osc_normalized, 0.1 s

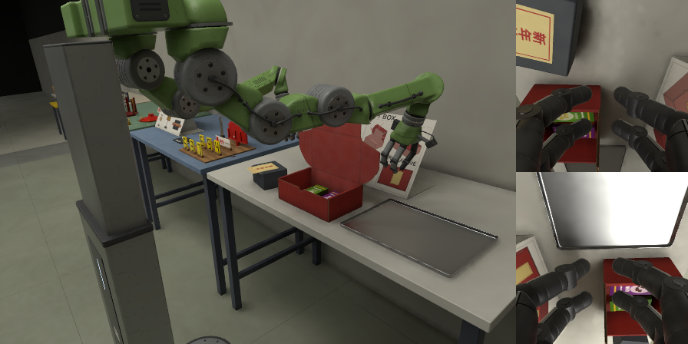R 672 -272 187, 0 31 -95, -100 1 0, 20, tips 18 -18 146, 18 18 146, -18 18 146, -18 -18 147. L 675 211 189, 0 -31 -95, 100 -1 0, 20, tips 18 18 147, 18 -18 147, -18 -18 147, -18 18 147. Base. Camera -281 -884 598, 54 76 -36, 80 -60 -7

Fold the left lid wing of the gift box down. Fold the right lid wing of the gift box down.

[-0.003, 0.031, 0.000, 0.000, 0.000, 0.000, 0.68, 0.000, 0.000, 0.000, 0.000, 0.000, 0.000, 0.000, 0.000, 0.000, 0.000, 0.000, 0.000, 0.000, -0.030, 0.001, 0.000, 0.000, 0.000, 0.68, 0.000, 0.000, 0.000, 0.000, 0.000, 0.000, 0.000, 0.000, 0.000, 0.000, 0.000, 0.000, 0.000, 0.000, 0.000]
